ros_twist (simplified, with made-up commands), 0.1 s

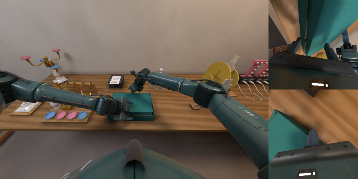R 609 12 63, 28 33 -90, 75 -66 0, 0. L 427 20 86, 43 -49 -76, 87 -1 50, 80. Base. Head 0 41. Camera 113 0 524, 75 0 -66, 0 -100 0

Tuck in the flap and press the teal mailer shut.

right_twist: {linear: {x: 0.000, y: 0.000, z: 0.000}, angular: {x: 0.00, y: 0.00, z: 0.00}}
right_gripper: {position: 0.001}
left_twist: {linear: {x: -0.011, y: -0.004, z: -0.037}, angular: {x: 0.00, y: 0.16, z: 0.01}}
left_gripper: {position: 0.080}
cmd_vel: {linear: {x: 0.000, y: 0.000}, angular: {z: 0.00}}
head: {pan: 0.00, tilt: 0.00}
